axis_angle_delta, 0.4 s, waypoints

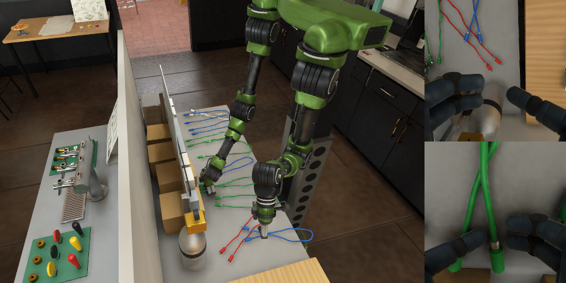R 394 -41 -1, 0 0 -100, -16 99 0, 19, tips 0 -17 128, 12 19 130, -12 18 130. L 309 424 350, 0 -18 -98, 20 96 -18, 23, tips 0 20 129, 12 -19 131, -12 -19 130. Base. Camera 591 911 1229, -17 -73 -66, -97 25 -2

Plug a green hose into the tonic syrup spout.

right position: -0.1 -0.2 3.0; rotation: 0.41 0.90 -0.12 0.2; gripper: 0.5; thumb: 0.0 0.8 -0.3; index: 0.0 -0.7 -0.3; middle: 0.0 -0.7 -0.3
left position: 0.0 0.0 0.0; rotation: 0.70 -0.71 -0.03 0.1; gripper: 2.3; thumb: 0.0 0.0 0.0; index: 0.0 0.0 0.0; middle: 0.0 0.0 0.0
base: 0.0 0.0 0.0
